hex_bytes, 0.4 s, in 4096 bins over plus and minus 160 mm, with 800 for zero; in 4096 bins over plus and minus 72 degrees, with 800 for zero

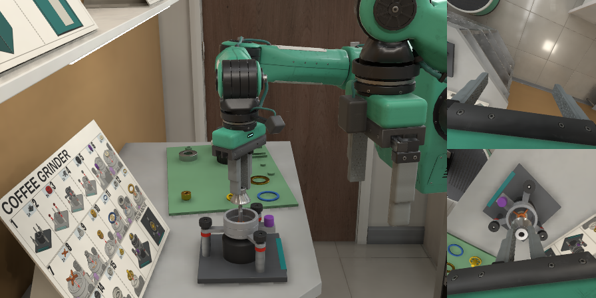R 22 411 931, 0 100 0, -61 0 -79, 21. L 171 256 556, 0 100 0, 13 0 -99, 110. Camera 1457, -1 34 94, 100 3 0

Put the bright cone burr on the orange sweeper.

80080683E800800800E317FF800800800800800000
